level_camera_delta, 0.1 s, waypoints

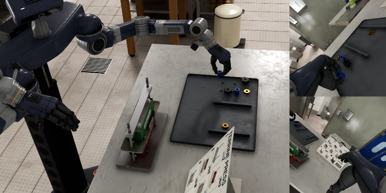R -331 760 814, 19 98 -2, 97 -20 -13, 96, tips 15 -12 123, 21 106 124, 4 106 125, -13 107 122, -28 104 102. L 247 1069 1418, 1 100 0, -85 1 53, 14, tips 15 -30 124, 23 -60 125, 6 -57 125, -10 -42 56, -22 -42 51. Base. Camera 1151, -6 64 77, 100 10 0

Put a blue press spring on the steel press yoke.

R499500499500500500500 L441463434501499501487t501486496i499506498m500506497r499498499l500500500 B501500499
